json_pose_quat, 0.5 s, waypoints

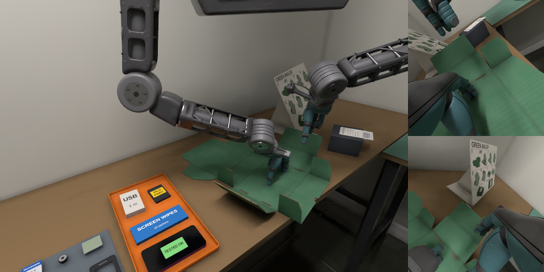R 31 -190 160, -3 11 -99, 80 -59 -9, 84, tips 15 -3 124, 23 96 127, 6 96 125, -10 40 66. L 21 -101 16, -1 -1 -100, -65 76 0, 85, tips 15 3 124, 23 -96 125, 6 -98 124, -10 -41 64. Base. Camera -587 214 513, 88 -10 -46, -13 -99 -4
{"right": {"position": [0.031, -0.190, 0.160], "rotation": [0.054, -0.892, -0.448, -0.011], "gripper": 0.084, "thumb": [0.015, -0.003, 0.124], "index": [0.023, 0.096, 0.127], "middle": [0.006, 0.096, 0.125], "ring": [-0.010, 0.040, 0.066]}, "left": {"position": [0.021, -0.101, 0.016], "rotation": [0.005, 0.345, -0.939, 0.003], "gripper": 0.085, "thumb": [0.015, 0.003, 0.124], "index": [0.023, -0.096, 0.125], "middle": [0.006, -0.098, 0.124], "ring": [-0.010, -0.041, 0.064]}, "base": [0.000, 0.000, 0.000]}

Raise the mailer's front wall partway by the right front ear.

{"right": {"position": [0.013, -0.220, 0.151], "rotation": [0.043, -0.897, -0.437, -0.049], "gripper": 0.068, "thumb": [0.015, 0.005, 0.124], "index": [0.023, 0.089, 0.126], "middle": [0.006, 0.087, 0.125]}, "left": {"position": [0.020, -0.095, 0.004], "rotation": [0.010, 0.345, -0.939, -0.016], "gripper": 0.084, "index": [0.024, -0.097, 0.125], "middle": [0.007, -0.097, 0.126], "ring": [-0.010, -0.041, 0.065]}}
